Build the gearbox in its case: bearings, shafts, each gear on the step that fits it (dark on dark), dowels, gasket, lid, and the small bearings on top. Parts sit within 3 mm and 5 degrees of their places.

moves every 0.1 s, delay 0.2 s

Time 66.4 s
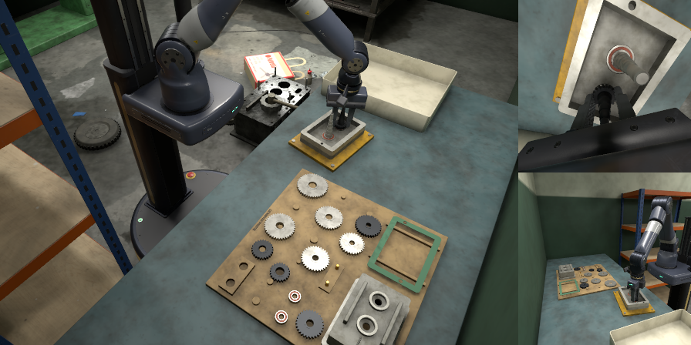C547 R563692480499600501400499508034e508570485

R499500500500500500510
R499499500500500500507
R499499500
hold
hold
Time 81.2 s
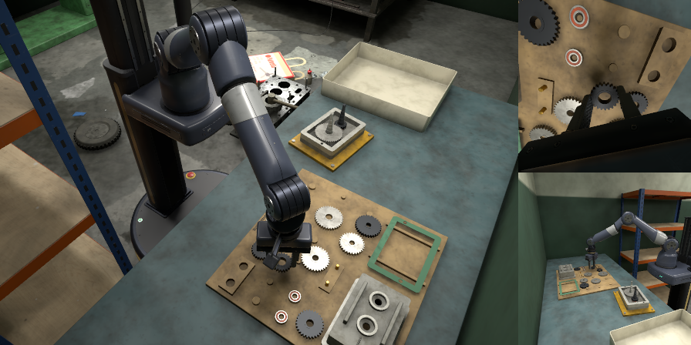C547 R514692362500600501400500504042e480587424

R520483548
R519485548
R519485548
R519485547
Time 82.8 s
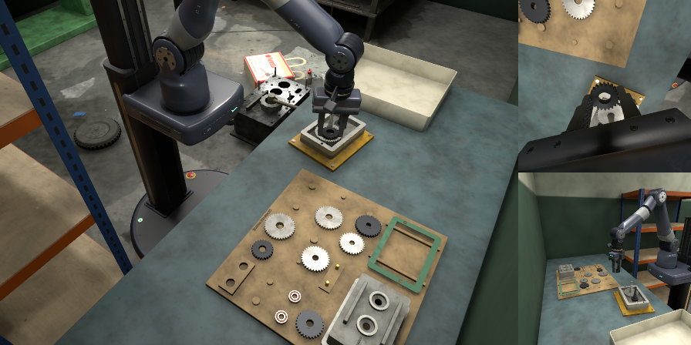C547 R548666443500600500400500507042e487556472

R520489548
R520494547500501500500
R518504545
R515513540
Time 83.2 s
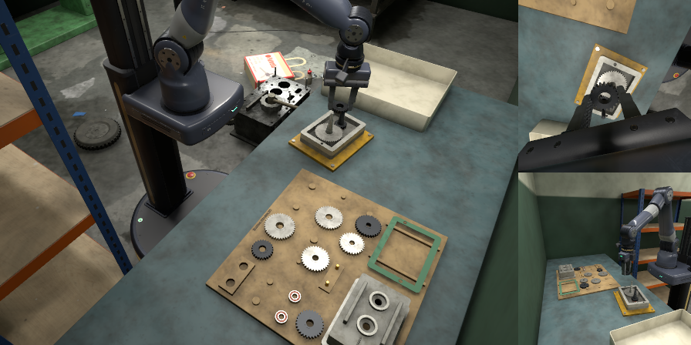C547 R556660463500600500400500507042e488555481

R510519526501500500500
R504521510
R500514502
hold
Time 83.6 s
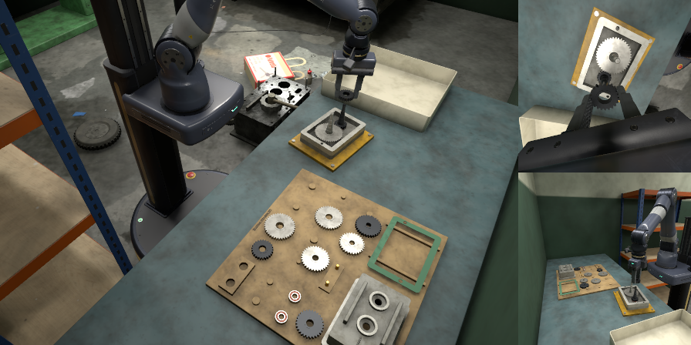C547 R563666480499600500400499508042e496559487

hold
hold
hold
hold
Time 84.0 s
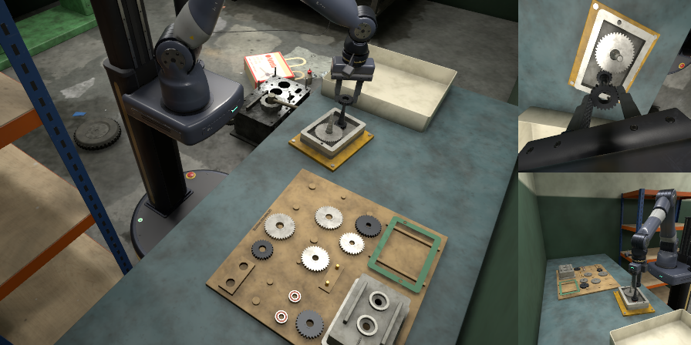C547 R563669480499600500400499508042e496560487

R499499499
R499499498
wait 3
R498508500
R498519500
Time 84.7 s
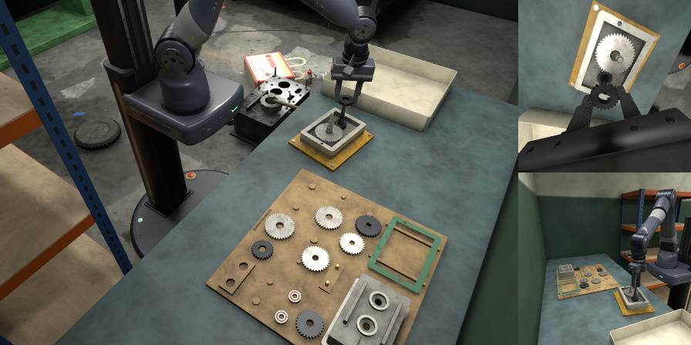C547 R563669480499600500400499508042e496560487

R499525500501500500500
R500524500
R499523500
R499522500
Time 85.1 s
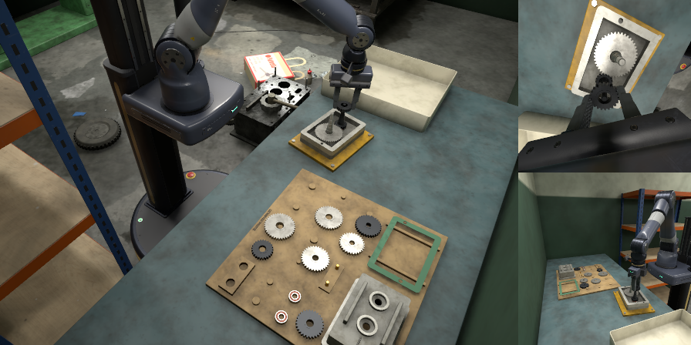C547 R563677480499600501400499508042e501564486

R499517500
R498512499
R498508499
R499507499
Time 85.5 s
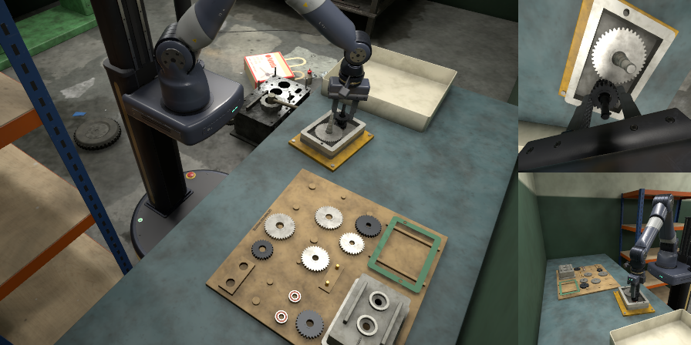C547 R563686480499600501400499508042e505567486

R499504500
R499500500
hold
hold
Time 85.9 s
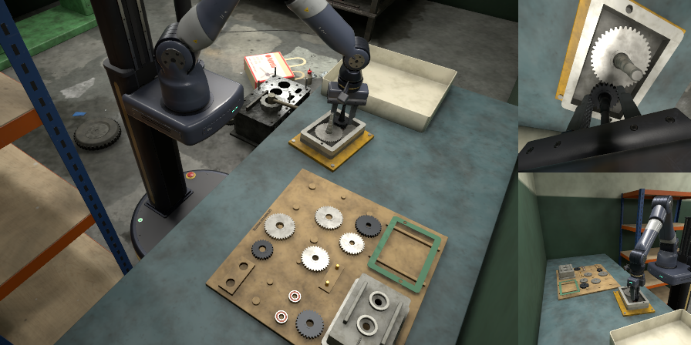C547 R563689480499600501400499508042e506568485

R499499500500500500510
R499499500500500500507
hold
hold
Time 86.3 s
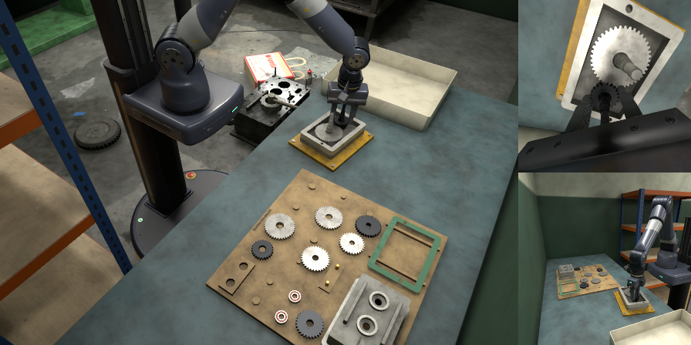C547 R563689480499600501400499508049e506568485

R499497499
R499487499
R498474498
R496461494
R492453488
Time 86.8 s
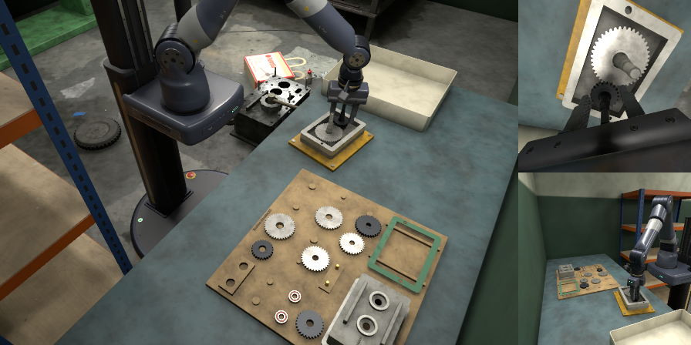C547 R563685480499600501400499508049e503566486

R486456478500499500500
R480466467500499500506
R476479459
R474490454500500500507
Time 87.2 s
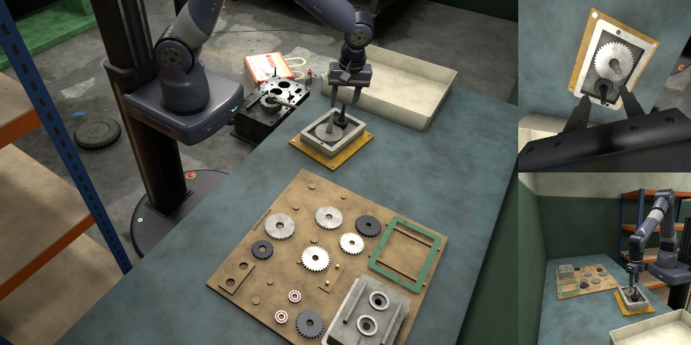C547 R559667473499600501400499507049e491557483

R473501452
R474507453499499500504
R473509453
R473510452499500500505
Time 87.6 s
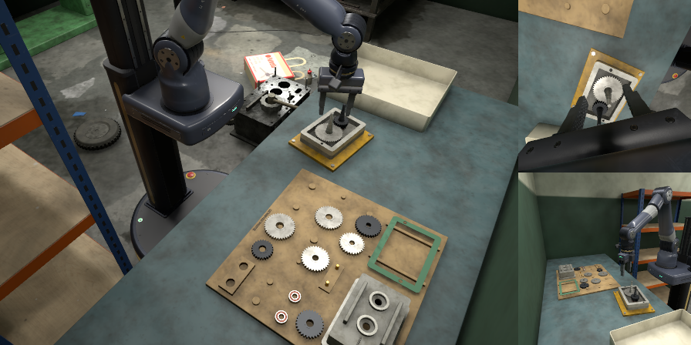C547 R550664456500600501400500507060e486555477

R473510453
R473510453500499500504
R473510454
R473511453499500500504
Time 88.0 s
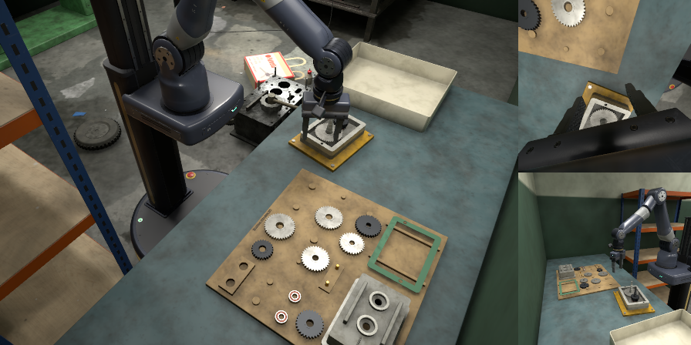C547 R537669433500600501400500506073e483556466

R474511453499500500500
R474512453499499500505
R474514453
R474517455499500501504
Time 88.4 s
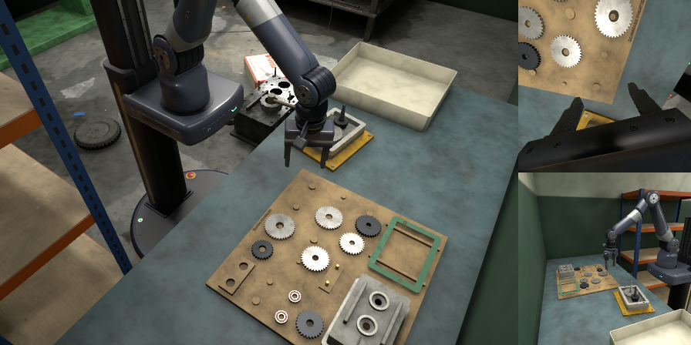C547 R526674413500600501400500505081e481560455

R476523459
R479529464500500500503
R486530477
R493527488
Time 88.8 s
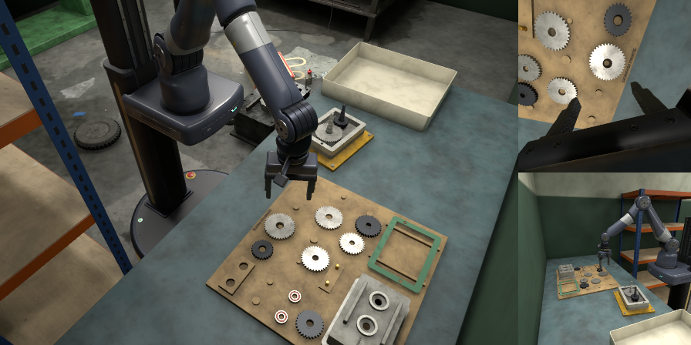C547 R517681396499600501400499505086e480565445

R498515497
R499505500
hold
hold
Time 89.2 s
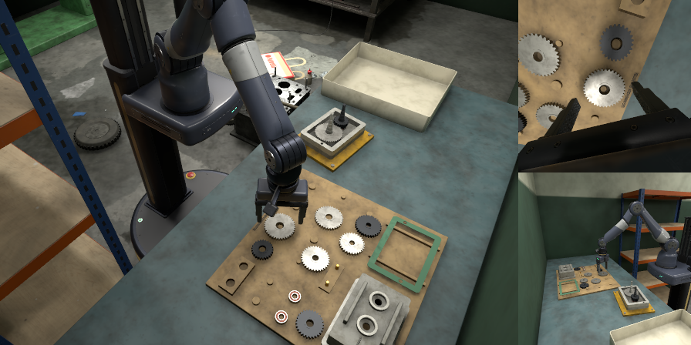C547 R513692389500600501400500505089e481572437

hold
hold
hold
R500499501
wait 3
R499507501
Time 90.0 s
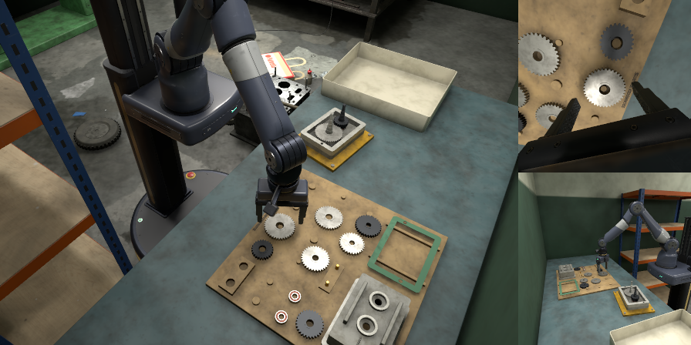C547 R513692389500600501400500505089e481572437

R499515501
R499518501
R500515501
R500509500
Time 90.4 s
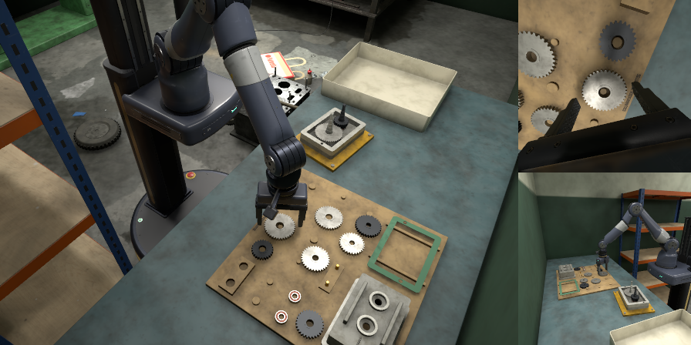C547 R513696389500600501400500505089e482574436

hold
hold
R499499501499499500460
R499499501499499500460
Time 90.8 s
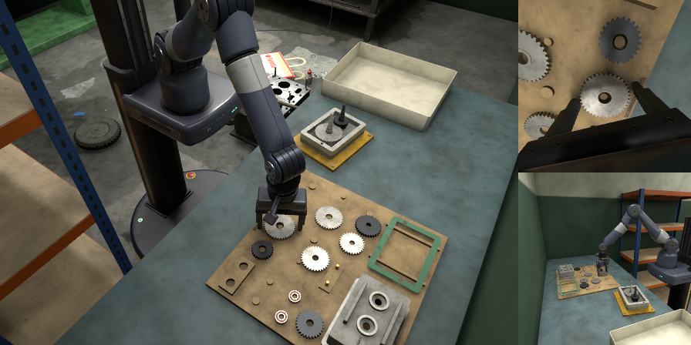C547 R514700389500600501400500505089e483576434

R499499501500500500460
R499499500500501500460
R499499500500500500490
R499499500500500500490
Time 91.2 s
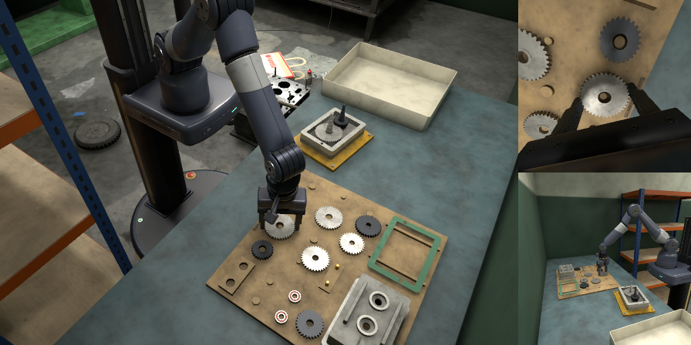C547 R513700389500600500400500504075e483576434

R500499501500500500490
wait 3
R499499500
hold
hold
R500486502
R501471505
R506460513
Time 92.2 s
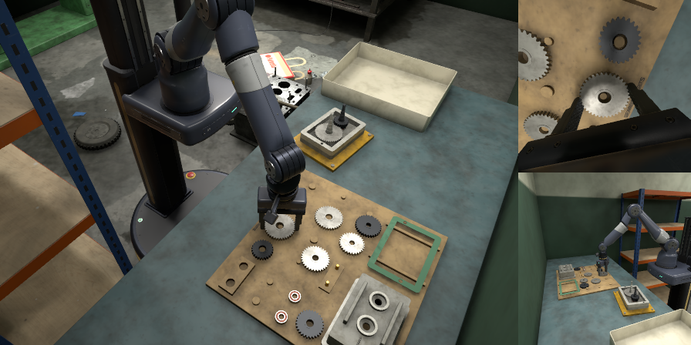C547 R514698389499600501400499504075e483575435

R511455524500499500500
R517459535
R519469541500499500500
R522476545
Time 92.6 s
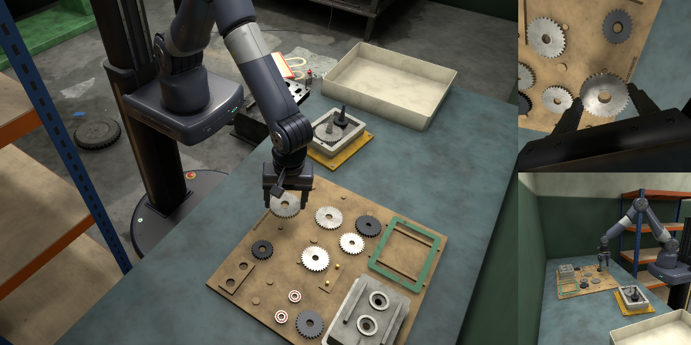C547 R517683397499600500400499503075e480567443

R523480548
R523484549500499500500
R523486549
R523486548
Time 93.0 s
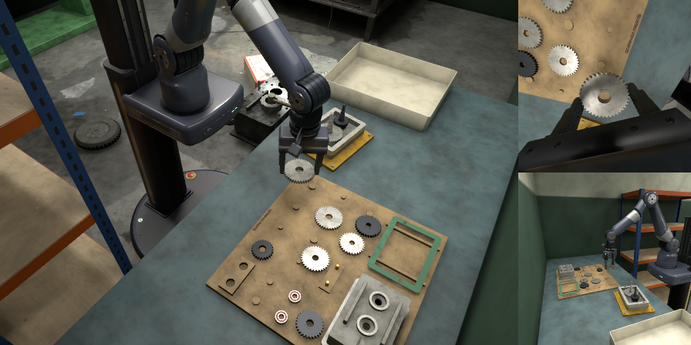C547 R527673416499600500400499503075e480559457

R524486549501499499500
R523487548
R523487548500499500500
R523488549500499500500
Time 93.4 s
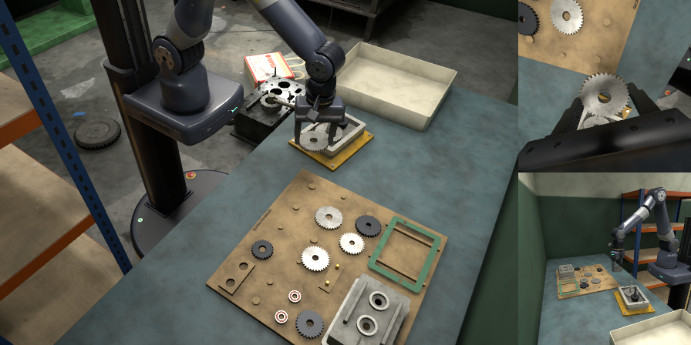C547 R538667440500600500400500501075e482554471

R524490548
R524494548
R522500546500499500500
R515509531
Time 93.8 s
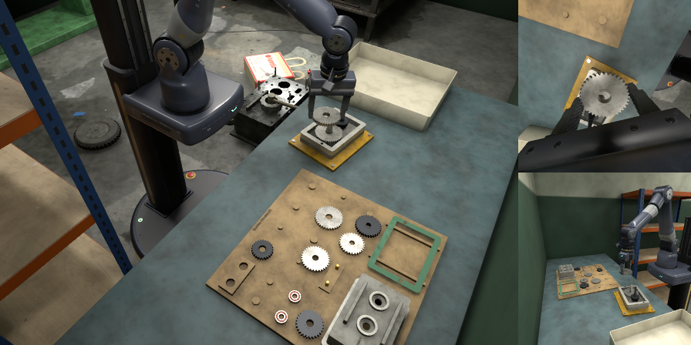C547 R548664461499600499400499500075e484553480

R508515515
R502511505
R500503501
hold
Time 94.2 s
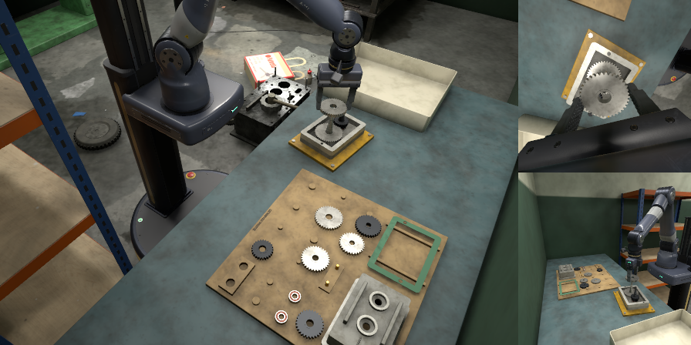C547 R553668470499600499400499500075e489555483

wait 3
R498499499
hold
hold
R499498499
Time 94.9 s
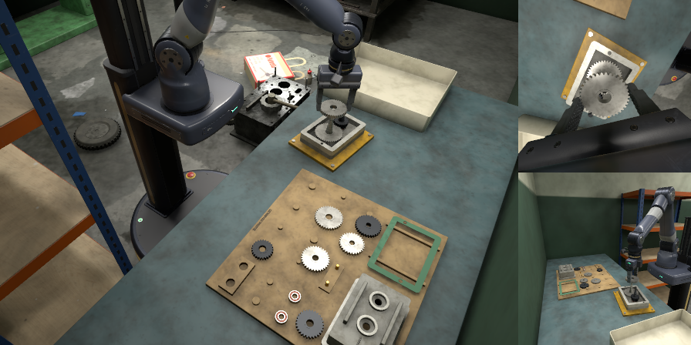C547 R553669470499600499400499500075e490556483

hold
R499500499
R499508500
R499517500
R500523500
R499524500
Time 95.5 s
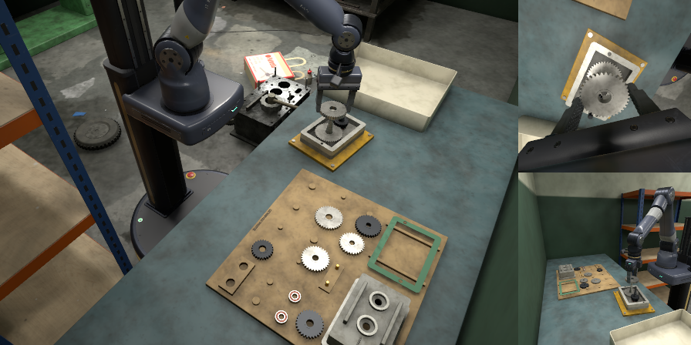C547 R553672470499600499400499500075e492557482

R499523500
R498521500
R498516500
R499510500
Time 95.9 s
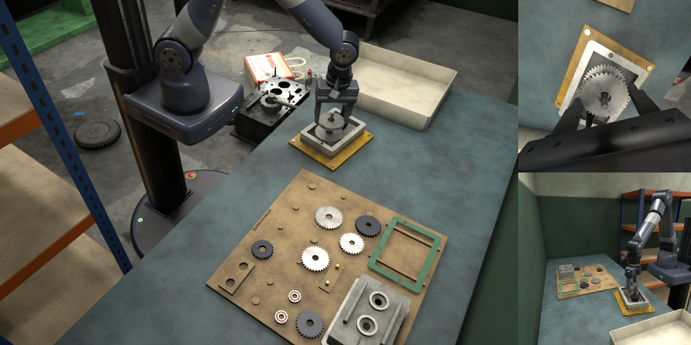C547 R553681470499600499400499500075e497561481

R499507499
R499506499
R499503500
R499500500
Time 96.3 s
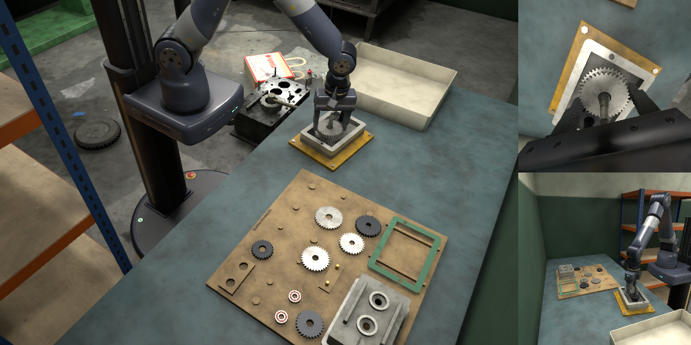C547 R553688470499600499400499500075e501564480

hold
hold
R499499500500500500510
R499499500500500500506
hold
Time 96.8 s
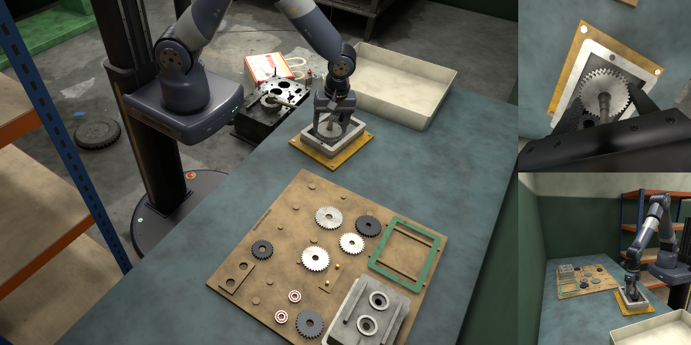C547 R553689470499600499400499500075e501564480

hold
R498494498
R497483496
R492478486
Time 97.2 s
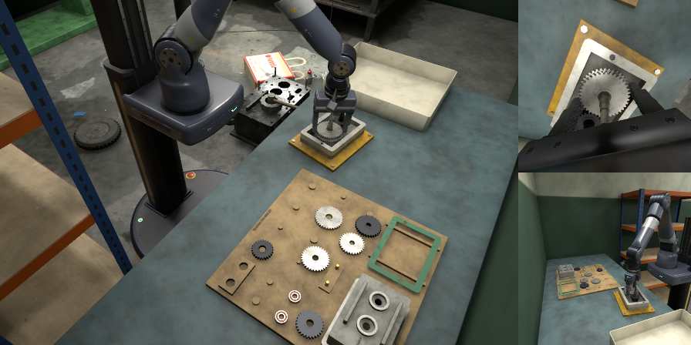C547 R553689470499600499400499500081e501564481

R483480471
R476487457501501500497
R474494453
R474498452
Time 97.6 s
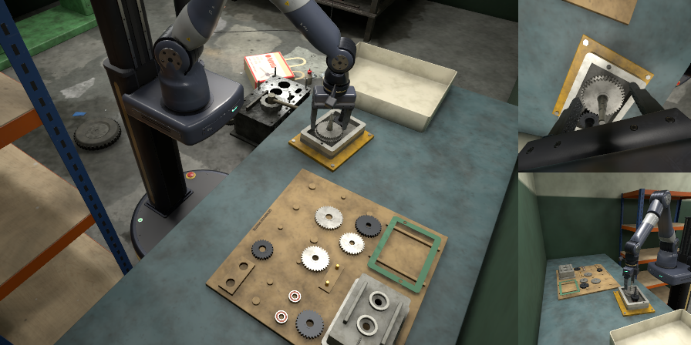C547 R548680461499600499400499500081e493559476

R473500451
R474502451499501500496
R473503450
R474503451
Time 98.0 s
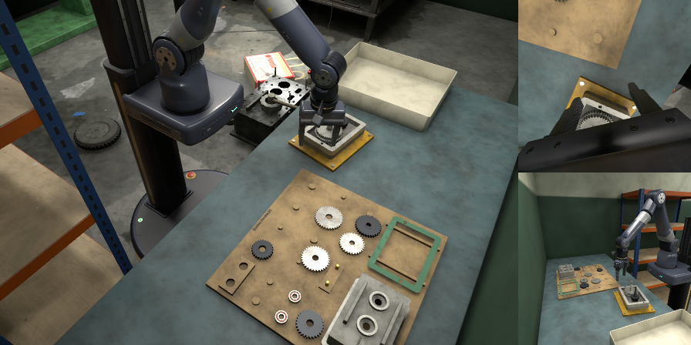C547 R539680443500600501400500500078e489558469

R474502452500501500500
R474502452500501500496
R473503451
R474503452
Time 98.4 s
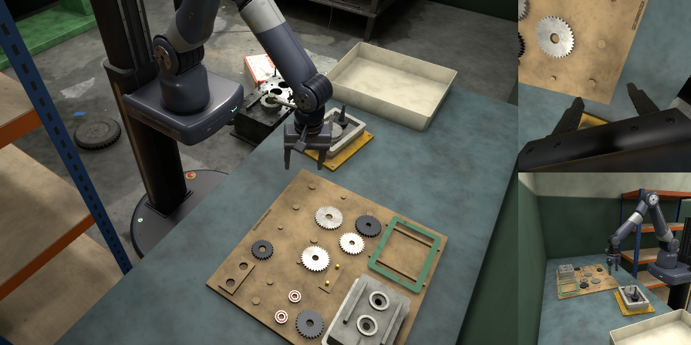C547 R526681419500600501400500502070e483561455

R474502451499501500500
R474503451499501500496
R474505451500501500500
R475508453
